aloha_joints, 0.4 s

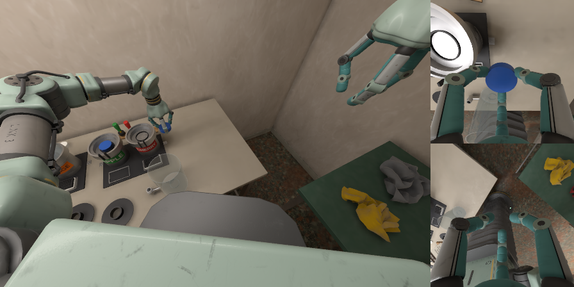R joints 126 50 -87 109 -112 142 -25, 383 -253 1352, 0 0 -100, -81 -58 0, 32, tips 0 -24 147, 20 12 146, -21 12 146. L joints 91 43 -108 81 -112 86 -17, 562 305 1000, 0 0 -100, 87 -49 0, 51, tips 0 32 146, 30 -17 146, -29 -17 146. Torso joints 502. Base. Camera 100 6 1528, 58 6 -81, 10 -100 0
[1.582, 0.748, -1.889, 1.411, -1.947, 1.497, -0.298, 0.36, 0.000, 0.032, 0.146, 0.030, -0.017, 0.146, -0.029, -0.017, 0.146, 2.194, 0.866, -1.512, 1.902, -1.957, 2.473, -0.430, 0.22, 0.000, -0.024, 0.147, 0.020, 0.012, 0.146, -0.021, 0.012, 0.146, 0.502, 0.000, 0.000, 0.000]

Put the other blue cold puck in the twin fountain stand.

[1.619, 0.924, -1.921, 1.372, -1.925, 1.510, -0.517, 0.25, 0.000, 0.018, 0.142, 0.014, -0.008, 0.141, -0.011, -0.006, 0.140, 2.195, 0.866, -1.513, 1.900, -1.957, 2.474, -0.432, 0.22, 0.000, -0.024, 0.147, 0.021, 0.012, 0.147, -0.020, 0.013, 0.146, 0.502, 0.000, 0.000, 0.000]
